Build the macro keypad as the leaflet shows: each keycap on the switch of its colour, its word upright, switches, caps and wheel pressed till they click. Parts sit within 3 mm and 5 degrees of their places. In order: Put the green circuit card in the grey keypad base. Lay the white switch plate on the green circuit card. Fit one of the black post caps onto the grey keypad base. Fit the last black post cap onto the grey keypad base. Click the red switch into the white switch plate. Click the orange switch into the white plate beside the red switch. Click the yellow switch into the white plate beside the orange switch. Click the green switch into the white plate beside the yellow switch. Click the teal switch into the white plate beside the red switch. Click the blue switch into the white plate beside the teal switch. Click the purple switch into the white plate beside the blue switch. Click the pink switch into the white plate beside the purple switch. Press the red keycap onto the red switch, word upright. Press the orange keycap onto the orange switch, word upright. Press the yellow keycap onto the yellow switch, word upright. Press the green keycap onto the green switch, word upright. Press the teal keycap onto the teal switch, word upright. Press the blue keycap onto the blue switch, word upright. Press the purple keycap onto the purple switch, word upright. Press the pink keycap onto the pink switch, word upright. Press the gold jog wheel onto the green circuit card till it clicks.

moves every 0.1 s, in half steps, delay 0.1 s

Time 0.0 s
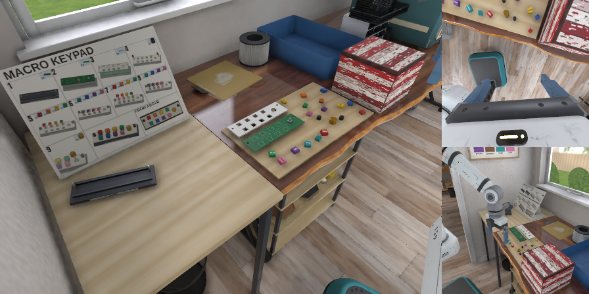C544 R622588399500600499555501583110e614476323

hold
B503500501
B511500502
B522500505
B532500509
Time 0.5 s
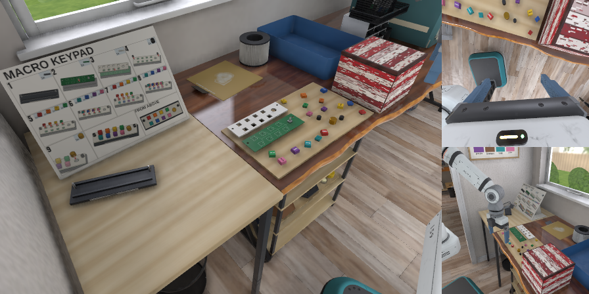C544 R618588401500600499555501583110e610476325

B540501513
B546501516
B549501516
B549501516
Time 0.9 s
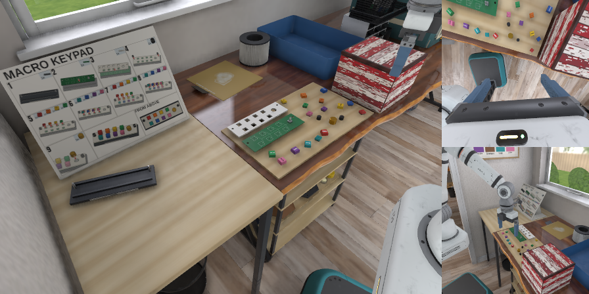C544 R599588411500600499553501585110e593476335

B547501516
B542501515
B534501513
B524502509
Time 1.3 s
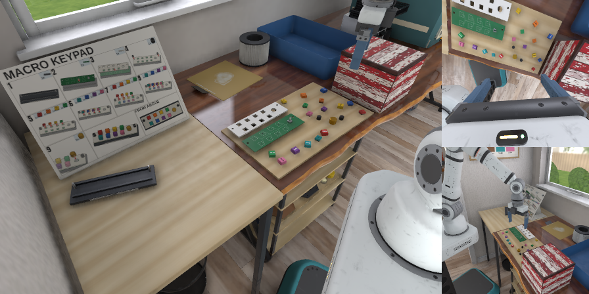C544 R580588420500600499550501586110e577476344

B512502505
hold
hold
hold
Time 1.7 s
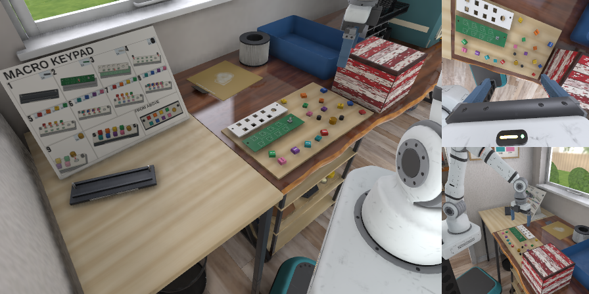C544 R578588421500600499550501587110e574476345

hold
hold
R488510496500490500460 B500500500
R474524493501480498460
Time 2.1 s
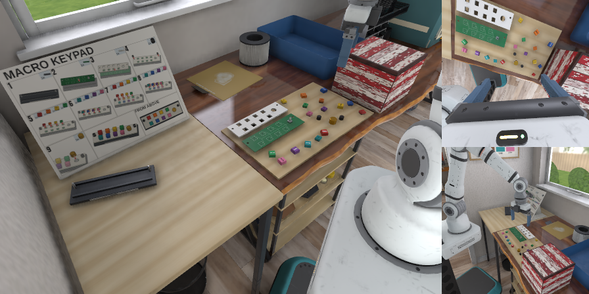C544 R577589421500600499547501588110e574476345

R460538490503472499460
R453544486502466501461
R450546487500462500500
R449548486500460500500
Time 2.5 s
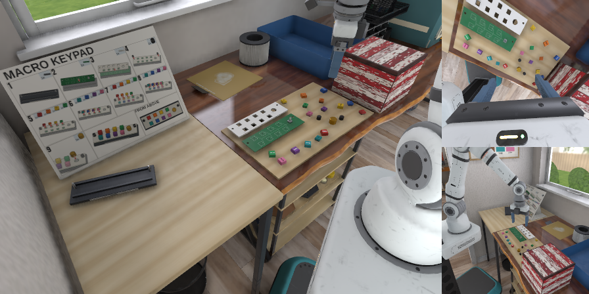C544 R567597419500600500526500597076e571477348

R447548485500460500500
R449548486500462500500
R449548486500462500500
R449548486500460500500
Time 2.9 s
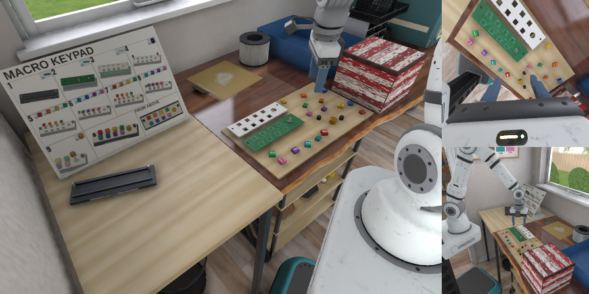C544 R556608416501600500497500600064e566479354

R450548484499460502500
R449548486499462502500
R449548486502462501500
R447548485502460501500
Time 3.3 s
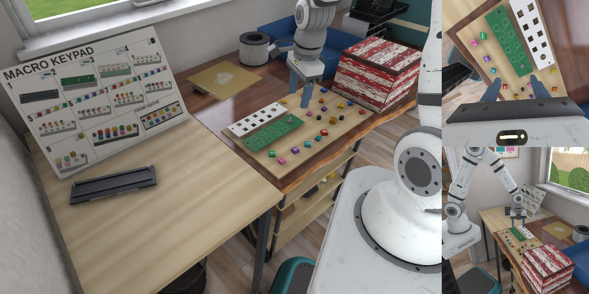C544 R546618412500600500469500595064e560483360

R450548484500460500500
R453550486500464500500
R458546489499470502500
R466540491499476502500
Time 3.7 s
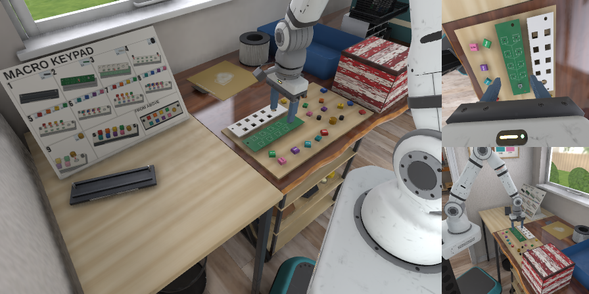C544 R536628409500600500445500584064e552488366

R481530494500486500500
R490520497
hold
R500502500
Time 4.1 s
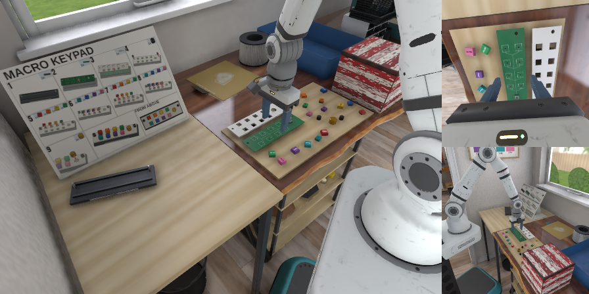C544 R533633408500600500440501580064e549491369

hold
hold
hold
R503520499
R504538497
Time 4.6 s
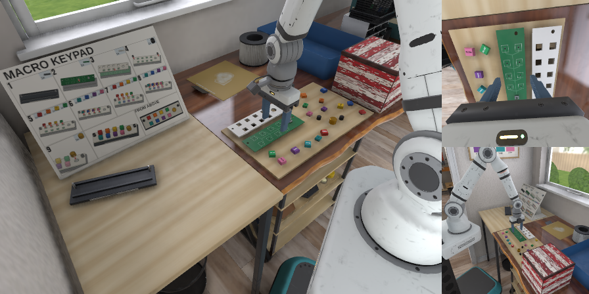C544 R533634408500600500440500580064e549492370

R504540497
R501528498
R500516500
R499508502
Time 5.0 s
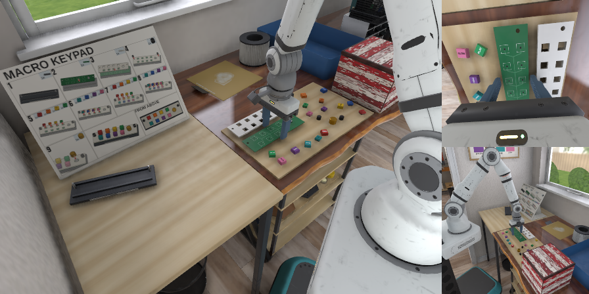C544 R534641408500600500440500580064e547496374

R500504500
hold
hold
R500500500502500501481
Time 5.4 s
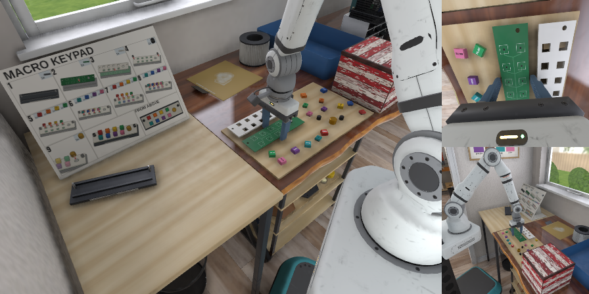C544 R534641408500600500440500580064e547496374

hold
hold
hold
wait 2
R500482500
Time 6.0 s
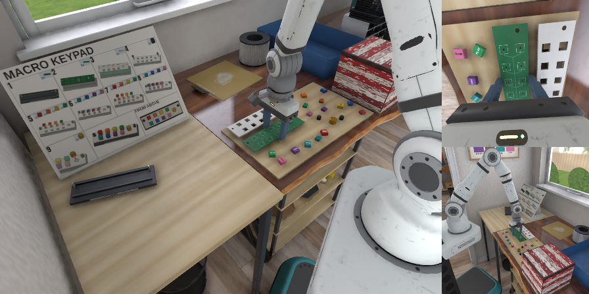C544 R534642408500600501440499580057e547496374

R498464499
R488444493500502500500
R471436482498506499500
R440448468497508501500
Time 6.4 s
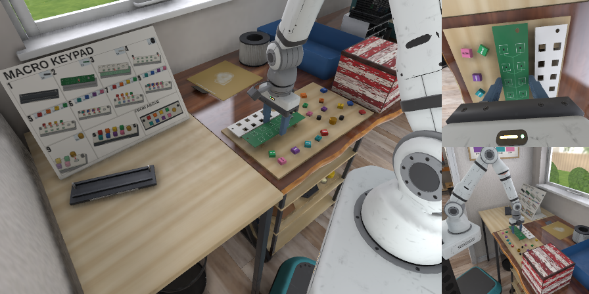C544 R532633407500600501441500581057e549490366

R416470454499510502500
R402488449500510500500
R399496447500510500500
R399498447499508502500
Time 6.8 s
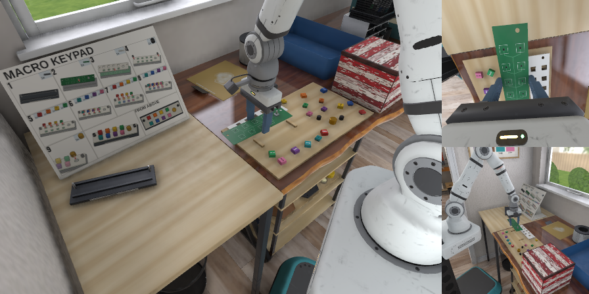C544 R515627398501600500447500585057e540488358

R399500447499508502500
R399500447499510502500
R399500447499510502500
R401500448499510502500
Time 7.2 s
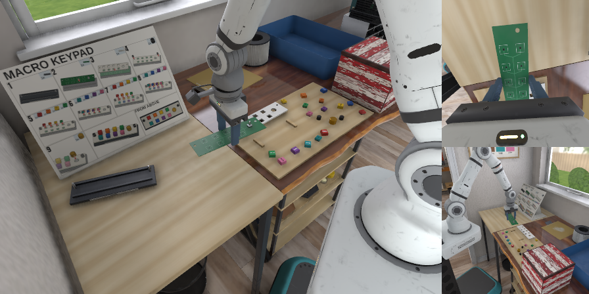C544 R494627387501600500453500588057e529490351

R402500447499510502500
R399500447499510502500
R399498447499508502500
R399500447499508502500
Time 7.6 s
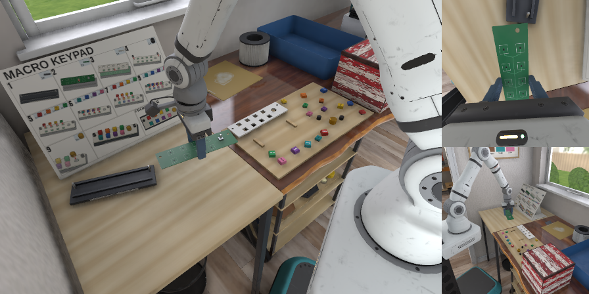C544 R473627376500600501459500591057e518493345

R401500448499510502500
R401500448499510502500
R401498448499510502500
R402498447499510502500
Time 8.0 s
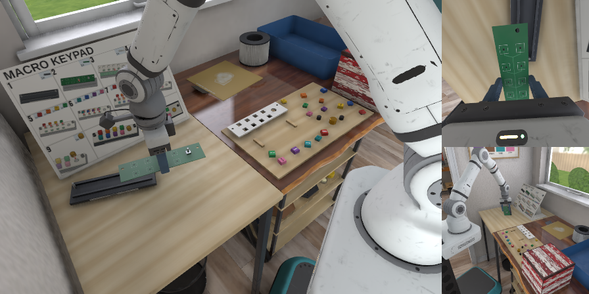C544 R452627365500600500465500594057e508499339

R405500448500508500500
R416504454500508500500
R425510462499508502500
R443518471
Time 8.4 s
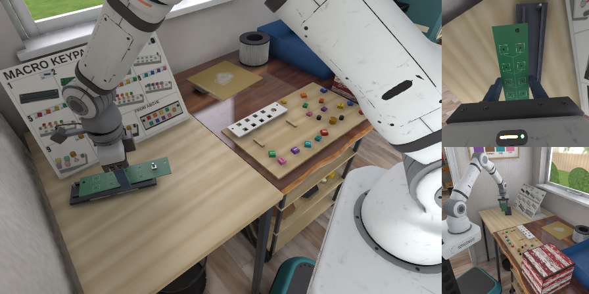C544 R433628354500600501472500596057e498507334

R461522479499502502500
R479522489500502500500
R493518496
hold
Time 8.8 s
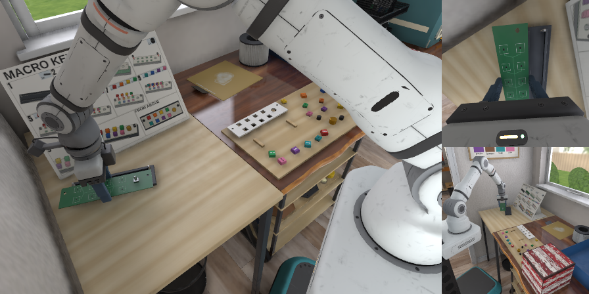C544 R426633351500600500474500596057e494512333

hold
hold
R500500500
hold
hold
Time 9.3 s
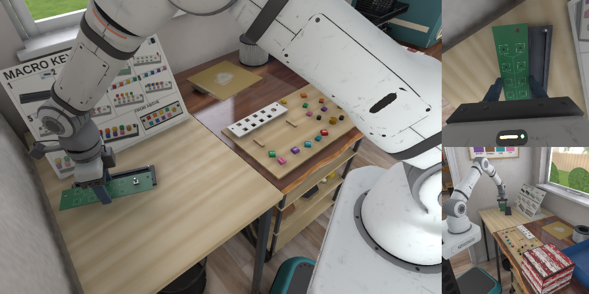C544 R426633351500600500474500596057e494513333

hold
R498500512
R495500527
R492502544
R487504552
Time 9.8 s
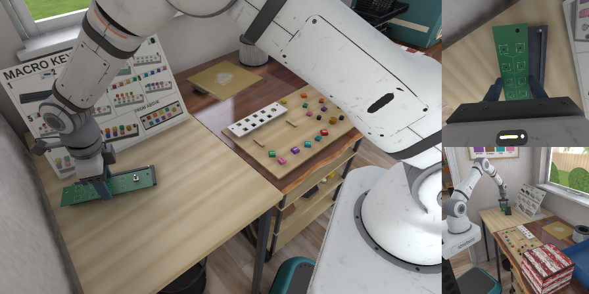C544 R425634356500600500474500596057e493514335

R488508551
R492512539
R495514522
R498514508
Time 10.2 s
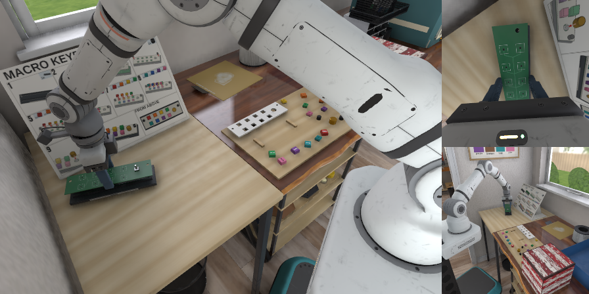C544 R423636364500600500474500596057e492519340

R499512502
R500506500
R500504500
R501506498
